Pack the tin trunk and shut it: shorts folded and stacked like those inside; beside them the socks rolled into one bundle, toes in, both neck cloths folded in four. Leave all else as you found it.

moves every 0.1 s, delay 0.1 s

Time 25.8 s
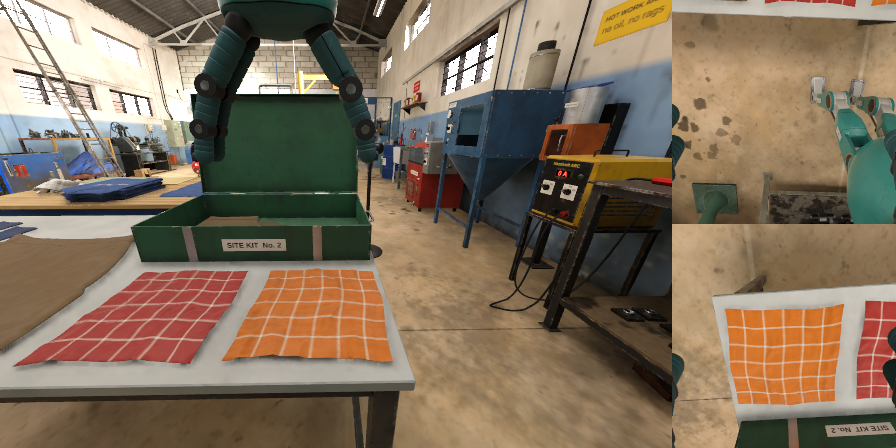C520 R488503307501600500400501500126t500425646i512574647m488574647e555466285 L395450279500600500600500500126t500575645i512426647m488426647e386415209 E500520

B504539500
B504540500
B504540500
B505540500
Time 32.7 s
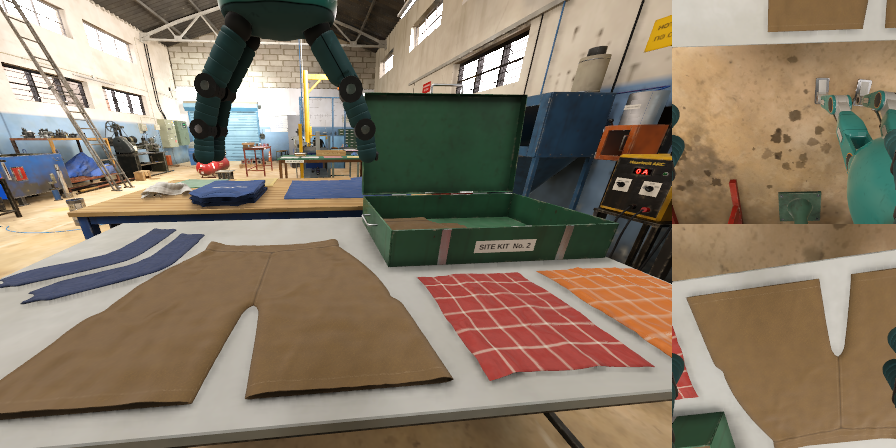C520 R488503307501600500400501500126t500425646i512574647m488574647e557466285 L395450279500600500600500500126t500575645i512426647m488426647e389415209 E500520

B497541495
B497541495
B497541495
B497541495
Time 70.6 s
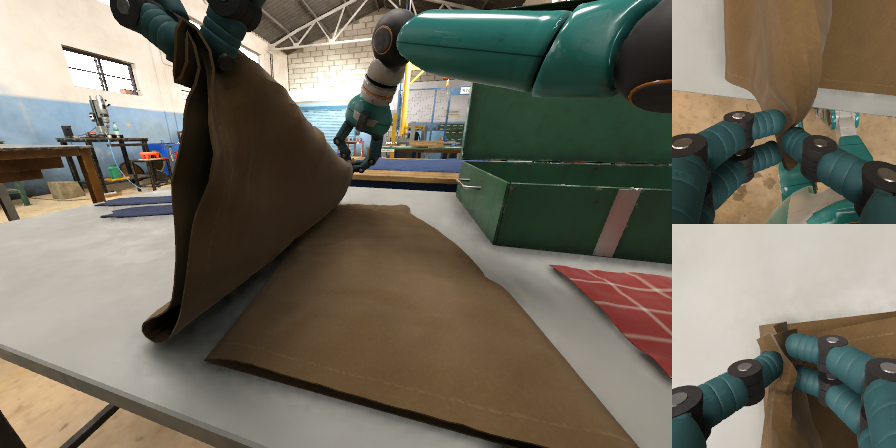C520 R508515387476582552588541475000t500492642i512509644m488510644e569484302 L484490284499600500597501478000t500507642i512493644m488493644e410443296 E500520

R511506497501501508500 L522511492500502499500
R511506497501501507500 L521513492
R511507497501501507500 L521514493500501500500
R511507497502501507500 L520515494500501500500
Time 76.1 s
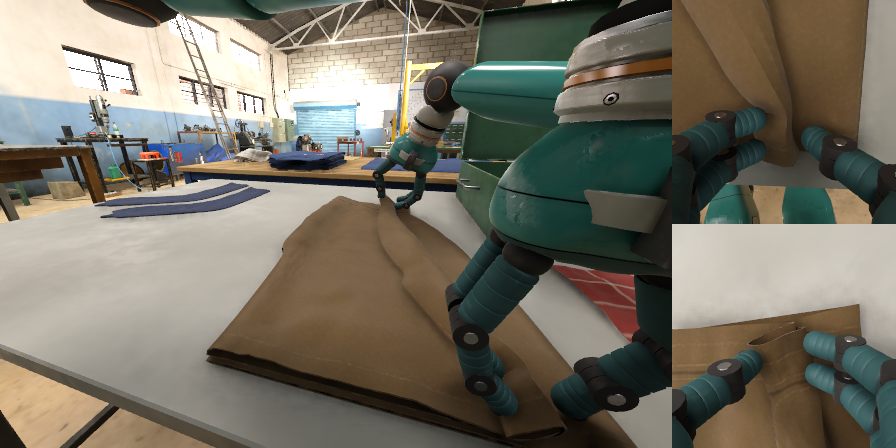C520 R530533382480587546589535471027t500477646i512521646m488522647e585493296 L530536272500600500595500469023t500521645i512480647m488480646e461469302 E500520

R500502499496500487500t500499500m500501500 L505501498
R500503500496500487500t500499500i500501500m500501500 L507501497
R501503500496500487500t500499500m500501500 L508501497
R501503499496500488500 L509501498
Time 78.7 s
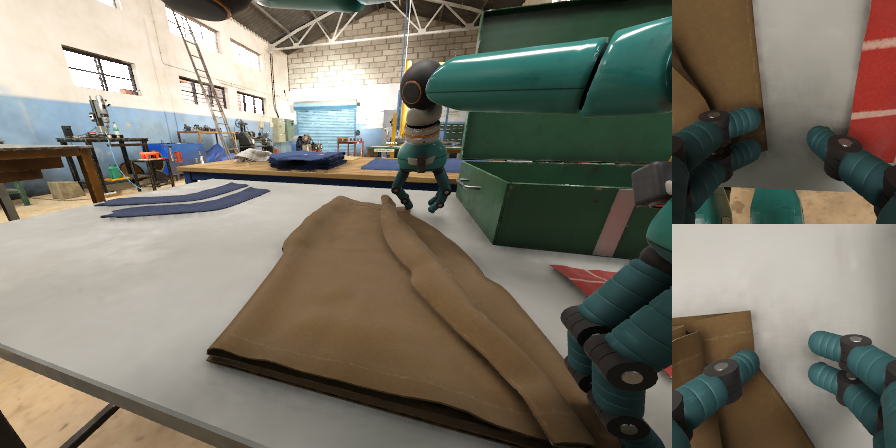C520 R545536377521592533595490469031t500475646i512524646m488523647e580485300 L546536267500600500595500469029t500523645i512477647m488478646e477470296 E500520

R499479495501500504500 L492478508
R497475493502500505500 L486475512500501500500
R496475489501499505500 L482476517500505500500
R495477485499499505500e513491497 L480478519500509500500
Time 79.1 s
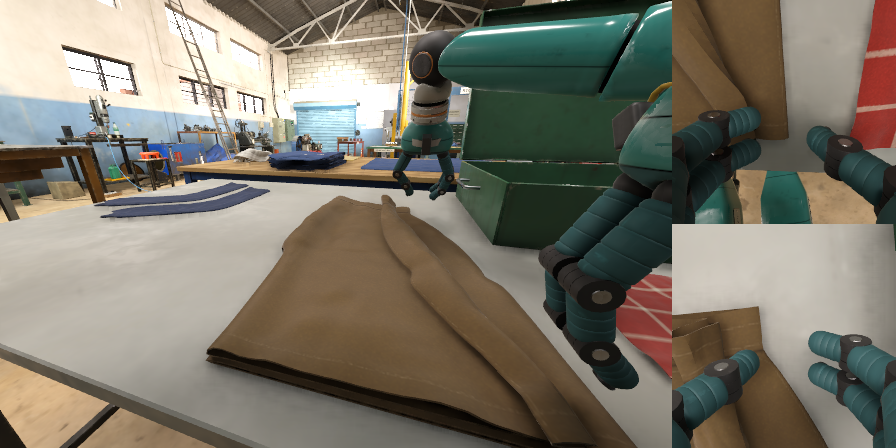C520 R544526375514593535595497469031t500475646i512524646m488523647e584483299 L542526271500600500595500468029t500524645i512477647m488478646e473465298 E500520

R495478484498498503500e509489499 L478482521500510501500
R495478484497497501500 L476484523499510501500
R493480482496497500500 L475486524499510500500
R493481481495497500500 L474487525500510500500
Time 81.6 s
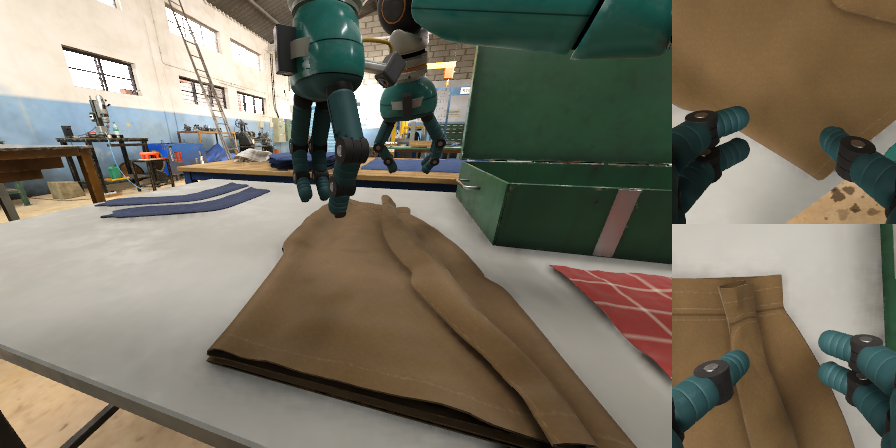C520 R534514368522592532595486472045t500468646i512530647m488530647e577476302 L496514308500600500538500407046t500532645i512469647m488469646e421460302 E500520

R494509511503500497500t500498500 L477502517499517500500
R494509511502500497500t500497500i500503500m500503500 L477502518499517500500t500503500i500497500m500497500
R494509511502500496500t500498500 L478502518500516500500
R494510510502500496500t500497500i500503500m500503500 L479502520500516500500
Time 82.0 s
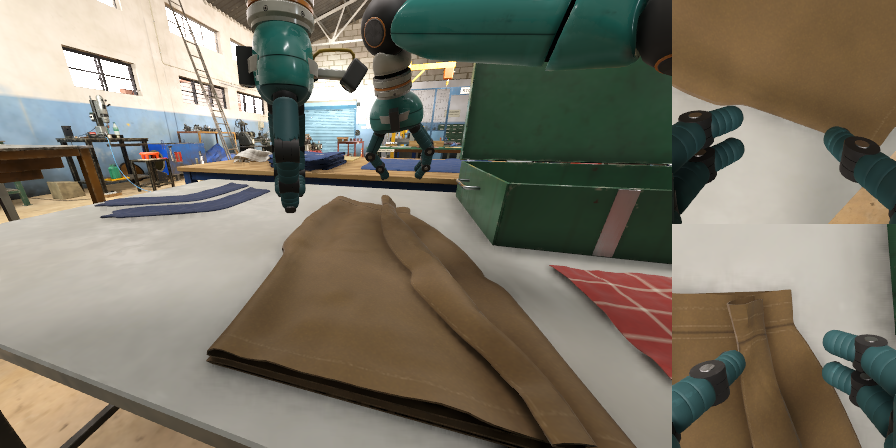C520 R531518373527590535594482472051t500466646i512533647m488533647e571477303 L486515315500600499514499401052t500535645i512466647m488466646e412461300 E500520

R494510510503500496500e486499502 L480503520500516500500
R494511511503500496500t500497500i500503500m500503500 L480504521500516500500
R494510511502500496500 L481503523500517500500
R494510509502500497500t500498500i500502500m500502500 L483503524500516500500
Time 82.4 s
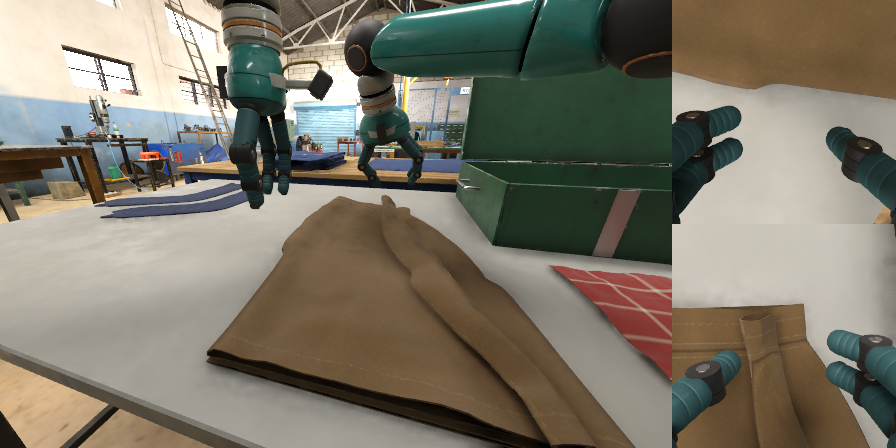C520 R529522377533586538593478471056t500463646i512536647m488536647e564477304 L477516324500600500490500401054t500536645i512465647m488465646e407462297 E500520

R495508508502500497500 L487503520500513500500
R497506506 L491503515500509500500
R498502503501500499500 L495501508500505500500
hold
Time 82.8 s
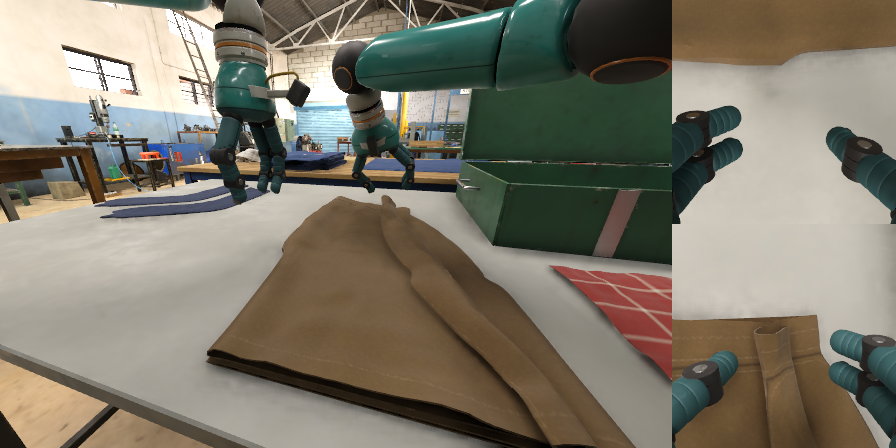C520 R527525381536584540592474470059t500461646i512537646m488537647e558478304 L471518333500600500471500404054t500536645i512465647m488465646e405463297 E500520

hold
L500500500
R500501500
R500504500
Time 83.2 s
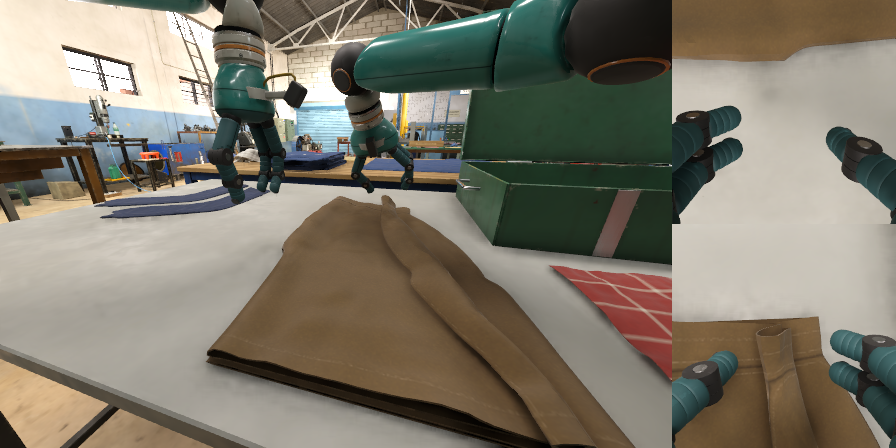C520 R527525381537584541592474470059t500461646i512537646m488537647e558478304 L470518334500600500469500405054t500536645i512465647m488465646e405463297 E500520

R500507500
R501510500
R501512499
R501513499
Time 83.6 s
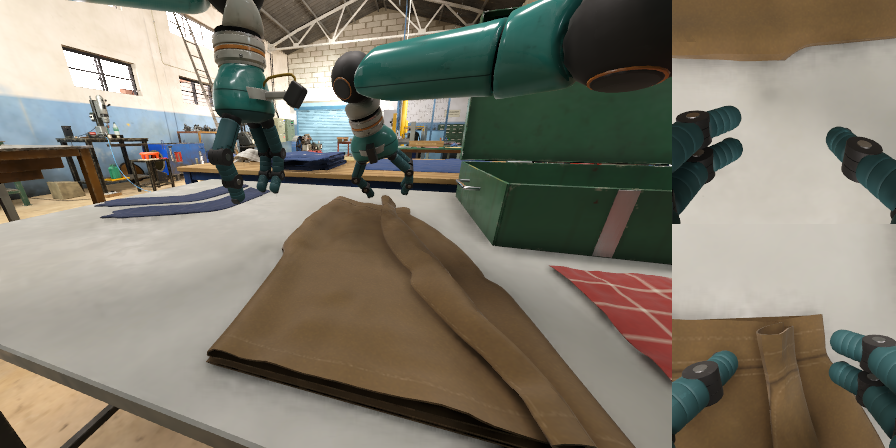C520 R527529381537584541592474470059t500461646i512537646m488537647e558480304 L470518334500600500469500405054t500536645i512465647m488465646e405463297 E500520

R501513500
R503511499
R506507498
R510503497
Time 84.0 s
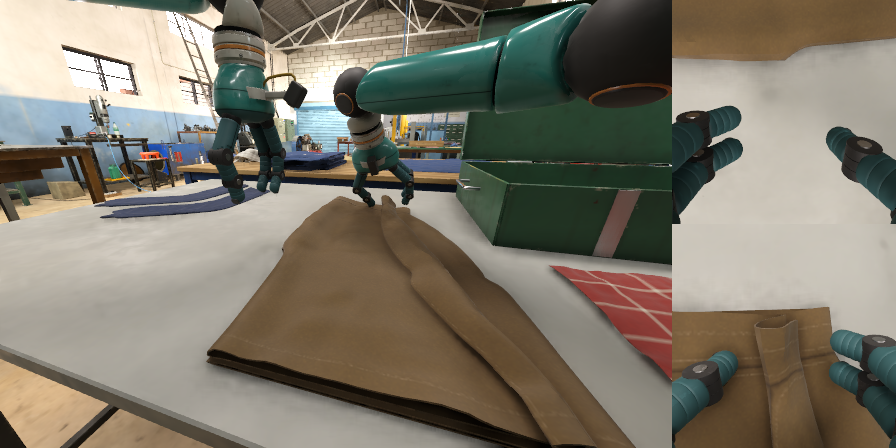C520 R528534380537584541592474470059t500461646i512537646m488537647e558483303 L470518334500600500469500405054t500536645i512465647m488465646e405463297 E500520

R513501496
R513500496
R513499496
R513500495e517498499
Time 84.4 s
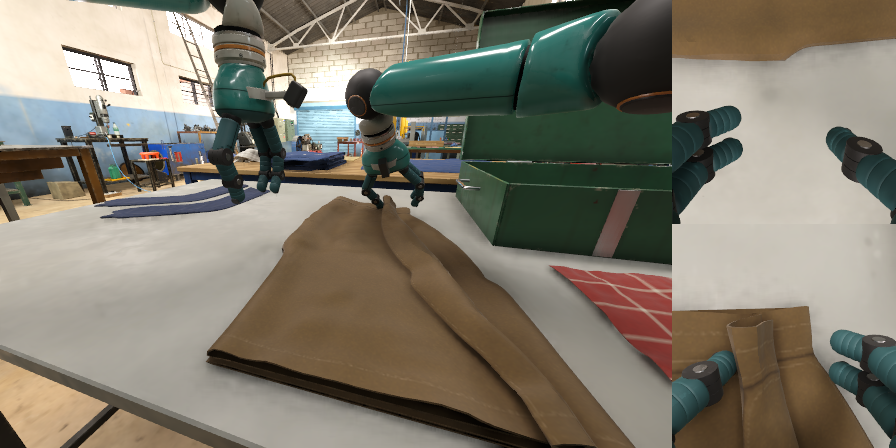C520 R533534379537584541592474470059t500461646i512537646m488537647e564484303 L470518334500600500469500405054t500536645i512465647m488465646e405463297 E500520

R513500495
R513499495
R513499495
R513499495
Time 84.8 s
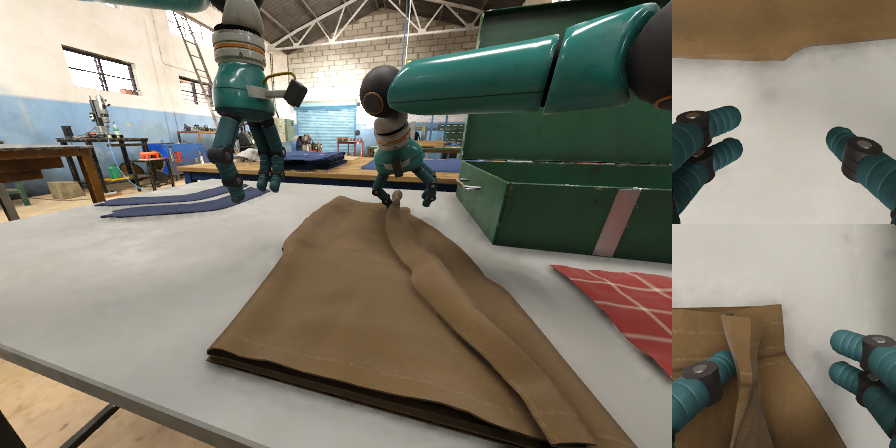C520 R539534377537584541592474470059t500461646i512537646m488537647e571483302 L470517334500600500469500405054t500536645i512465647m488465646e405463297 E500520

R512498495
R510499496
R507500498
R503500499
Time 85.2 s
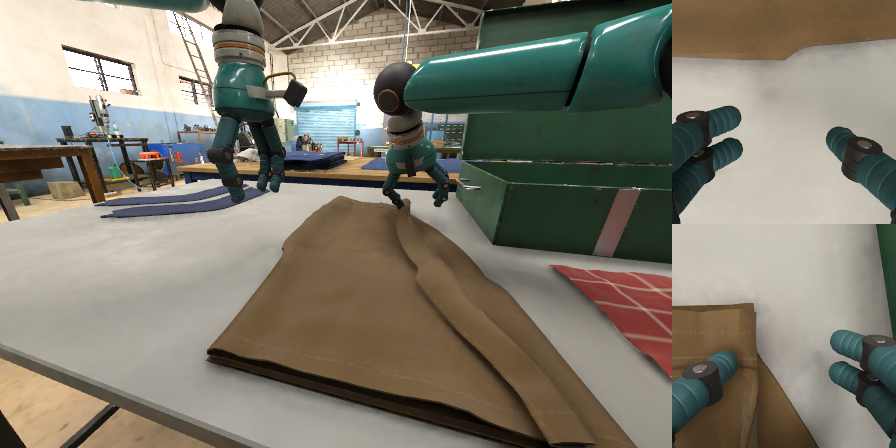C520 R543533375537584541592474470060t500461646i512537646m488537647e577484301 L470517334500600500469500405054t500536645i512465647m488465646e405463297 E500520

hold
hold
hold
hold
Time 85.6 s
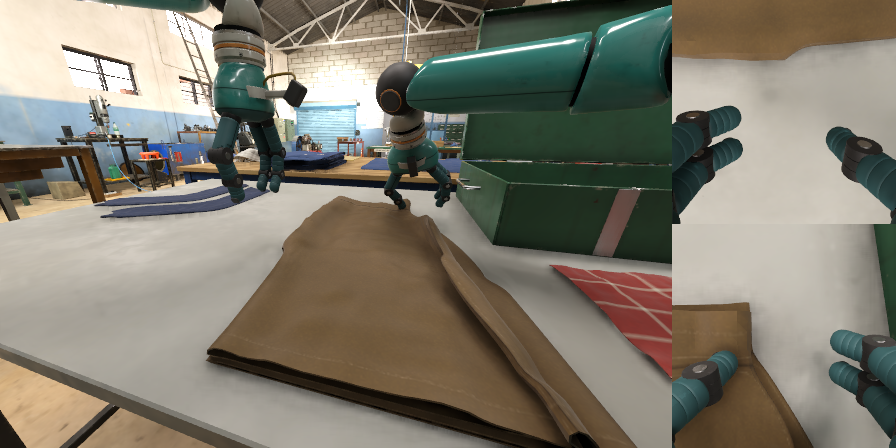C520 R544533375537584540592474470060t500461646i512537646m488537647e578484301 L470517334500600500469500405054t500536645i512465647m488465646e405463297 E500520

hold
hold
hold
R501491499498498501500
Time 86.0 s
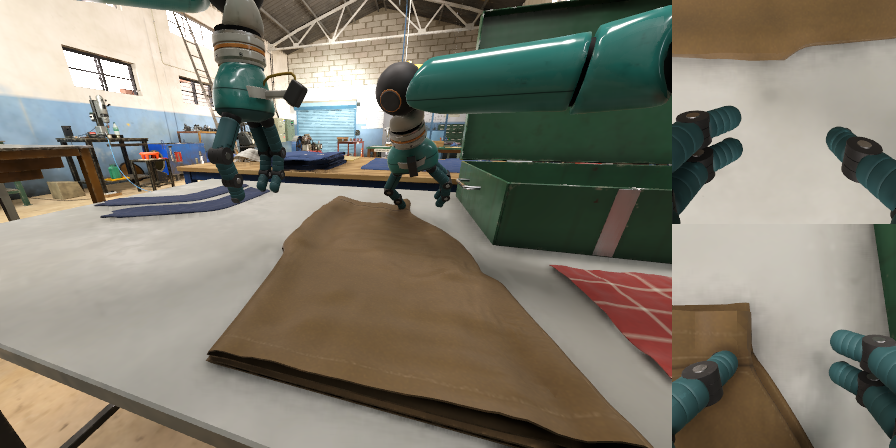C520 R544533375537584540592474470060t500461646i512537646m488537647e578484301 L470517334500600500469500405054t500536645i512465647m488465646e405463297 E500520

R501482497496495502500t500501500i500499500m500499500
R502475494494492503500
R503475490492489503500
R503476488492487501500e516484497
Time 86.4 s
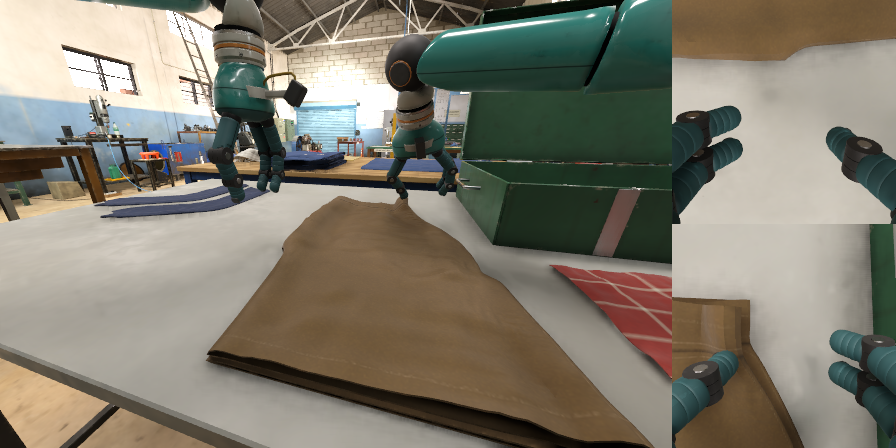C520 R544526373531587538595475480059t500462646i512537647m488537647e581480300 L470517334500600500469500405054t500536645i512465647m488465646e405463297 E500520

R503480487494485499500e515485497
R503482486495483497500
R503484486495483497500
R502486486495484498500
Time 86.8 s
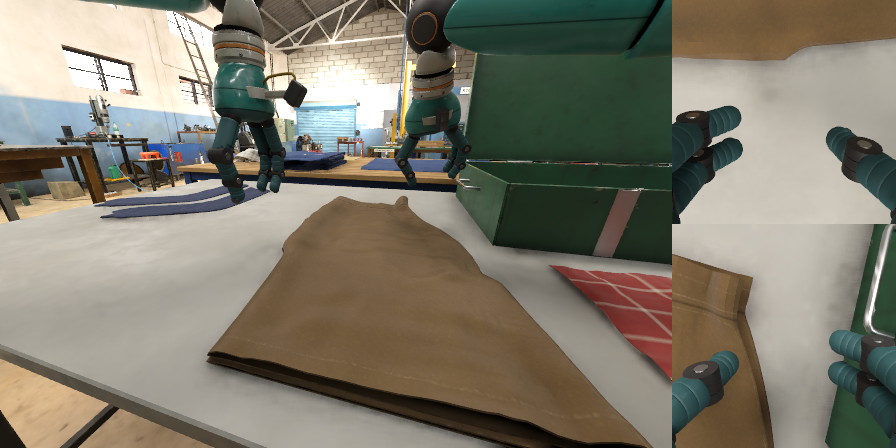C520 R546517367524590536596472505058t500462646i512537647m488537647e588475299 L470518334500600500469500405054t500536645i512465647m488465646e405463297 E500520

R502488485495484498500
R503489484495484497500
R503490484495483497500
R503489485495483498500
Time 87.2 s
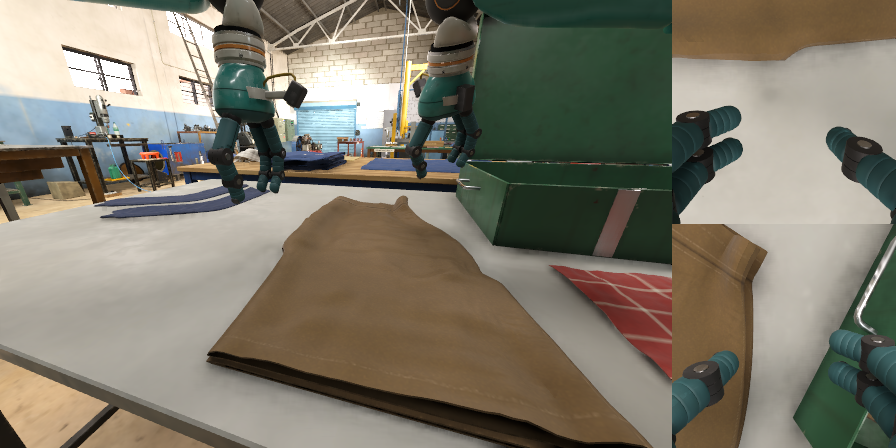C520 R547512360519592534591470530058t500462646i512537647m488537647e594472296 L470518334500600500469500405054t500536645i512465647m488465646e405463297 E500520

R503490485495484498500
R503490485495484498500
R503489484495484497500e509490495
R503489484495484497500e510489494
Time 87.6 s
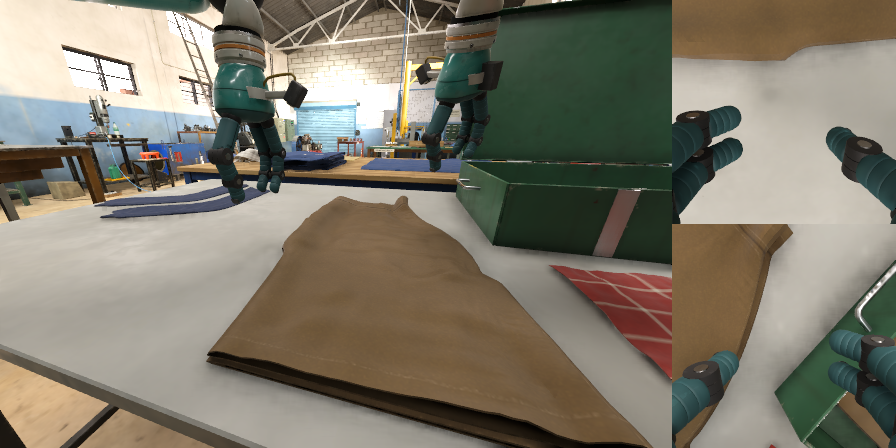C520 R548508354514594532579470554058t500462646i512537647m488537647e599469293 L470518334500600500469500405054t500536645i512465647m488465646e405463297 E500520

R502489484495483498500
R503490485495484498500
R503490485495484497500
R502489485495484497500
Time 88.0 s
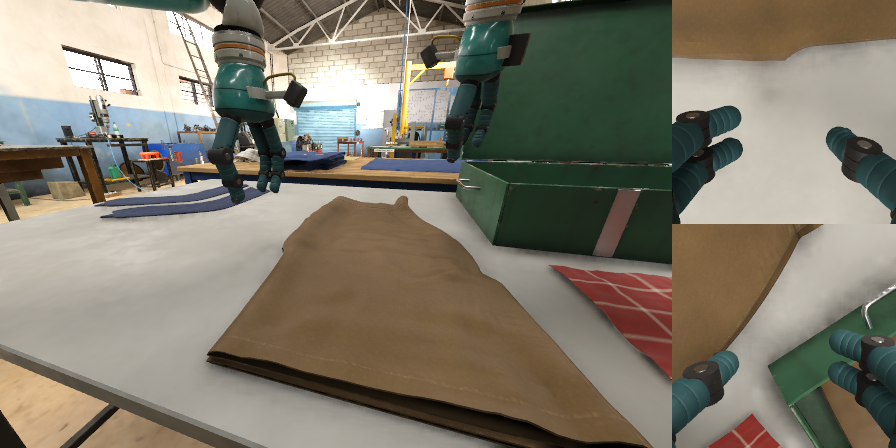C520 R549503347510596528562472573058t500462646i512537647m488537647e603465291 L470518334500600500469500405054t500536645i512465647m488465646e405463297 E500520

R502489485495483498500
R503490484495483498500
R503490485495484498500e505487495
R502491488496487498500e505486495
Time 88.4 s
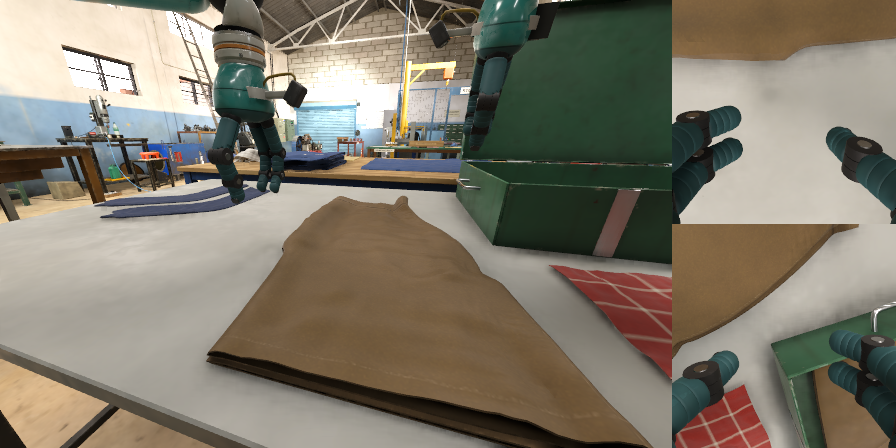C520 R550499340507597523541476588058t500462646i512537647m488537647e606463289 L470518334500600500469500405054t500536645i512465647m488465646e405463297 E500520

R501494491497491498500e502488497
R501498495498495499500e503494497
R500499499
hold
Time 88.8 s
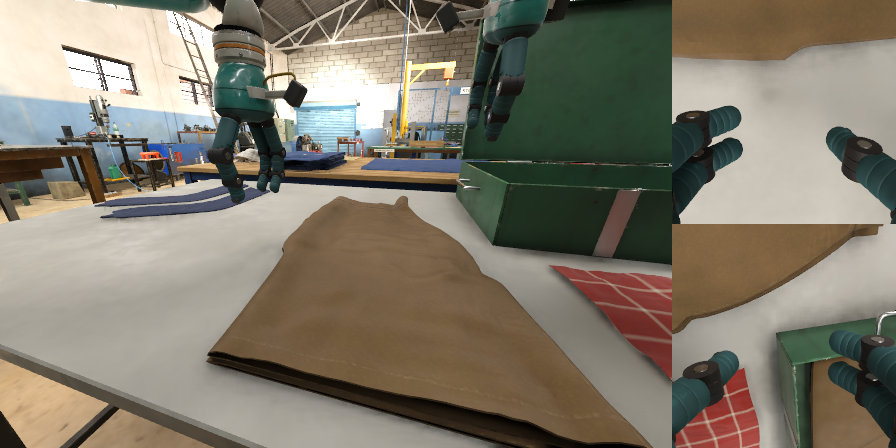C520 R550496336506598520530479593058t500462646i512537647m488537647e608458287 L470518334500600500469500405054t500536645i512465647m488465646e405463297 E500520

hold
R498504498499500500500t500499500i500501500m500501500 L503501501t500501500i500499500m500498500
R496509495498500501500t500497500i500503500m500503500 L505503501t500503500i500497500m500496500
R494516492497500501500 L508505502
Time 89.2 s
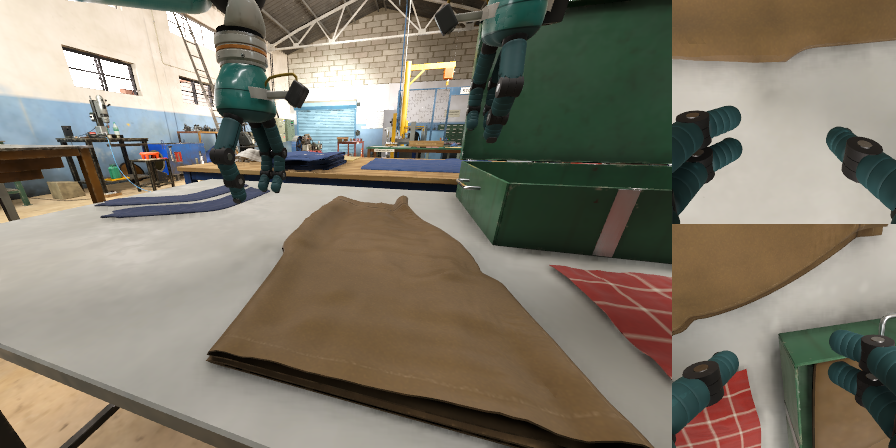C520 R550497336506598519530480593059t500461646i512537647m488537647e608458287 L471518334500600500469500405055t500537645i512464647m488464646e406463297 E500520

R492520490497500501500t500497500i500504500m500504500 L511506503t500504500i500496500m500496500
R491521489496500501500t500497500i500503500 L512507503t500504500i500496500m500497500
R492521489496500501500t500496500i500504500m500504500 L511507503t500504500i500496500m500497500
R492522489496501501500 L511507503t500504500i500496500m500497500
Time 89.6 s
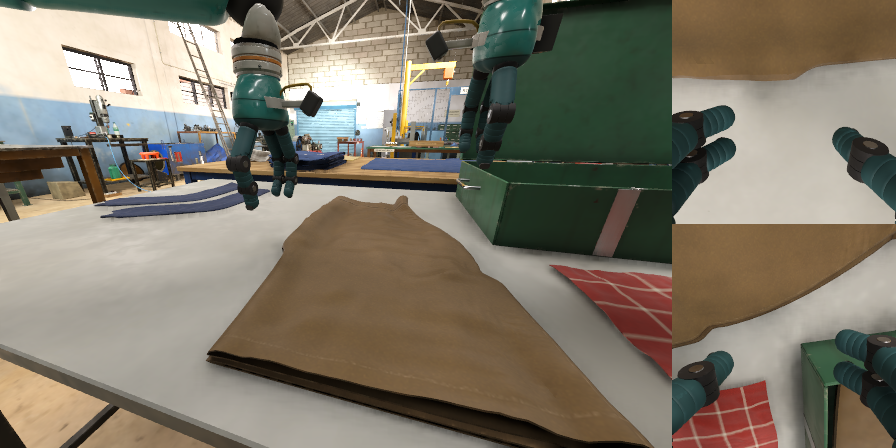C520 R546506331505599514530485594066t500458646i512541647m488541647e608462287 L476520335500600500469500405064t500541645i512460647m488460646e409465299 E500520

R491521489496500502500t500496500i500504500m500504500 L511507503t500504500i500496500m500496500
R491521489496500502500 L512507502i500496500m500496500
R492521489496500501500t500496500i500504500m500504500 L511507502t500503500i500496500m500496500
R493522490496500501500 L511508503t500503500m500496500
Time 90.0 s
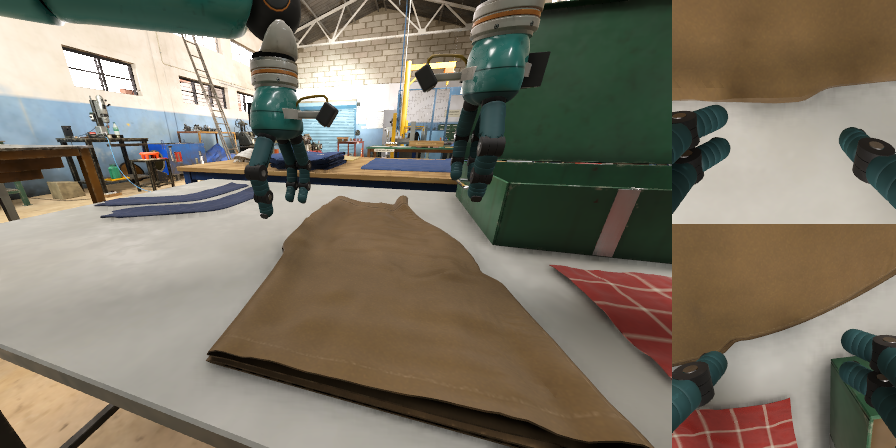C520 R543515326503600508531492595074t500454646i512545647m488545647e607467288 L481523336500600500469500405072t500545645i512456647m488456646e414466300 E500520

R493522491496500502500i500503500m500503500 L510509503t500504500i500497500m500496500
R494523492497500501500 L510511502
R495524494498500501500 L508513502
R496525496498500501500e499509500 L507516502
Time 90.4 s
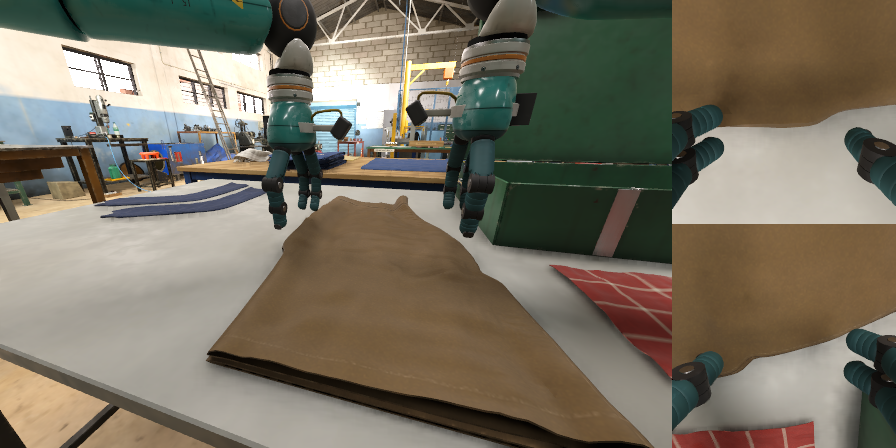C520 R540525322501600503531497595079t500451646i512548647m488548647e606472288 L485528337500600500469500405079t500549645i512453647m488452646e418469302 E500520

R498524497498500501500 L506517501
R499520498 L505516501501500501500
R499514499499500500500 L503511501
R499507499 L501506500500500500500
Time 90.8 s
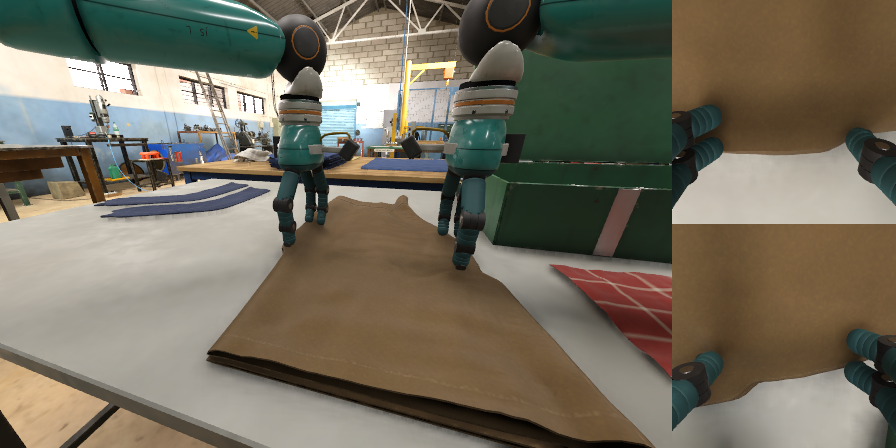C520 R539534321500600501531499595079t500451646i512548647m488548647e606476288 L487534338499600500469500405080t500549645i512453647m488452646e421472302 E500520

hold
R500500500 L500500500
hold
hold
R500502500 L500502500
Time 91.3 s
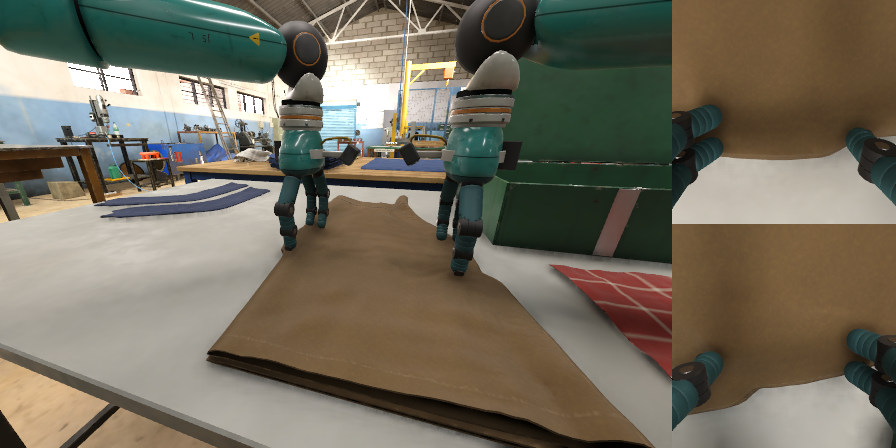C520 R539535321500600500531500595079t500451646i512548647m488548647e606477288 L487535338500600500469500405080t500549645i512453647m488452646e422473302 E500520

R500504500 L500504500
R500506500 L500506500
R500505500 L500505500
R500503500 L500503500
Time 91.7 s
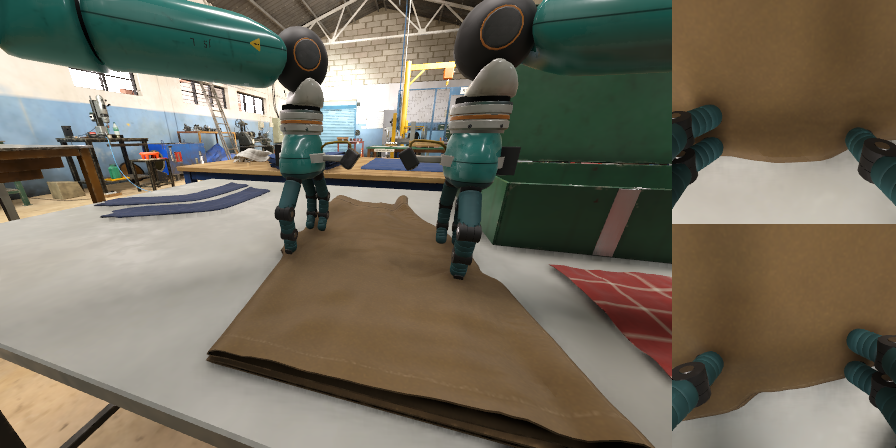C520 R539537321500600500531500595080t500451646i512548647m488548647e606478288 L488537338500600500469500405080t500549645i512453647m488452646e422474302 E500520

hold
hold
R500501500 L500502499501500500500
R500503500501500500500
L500502500
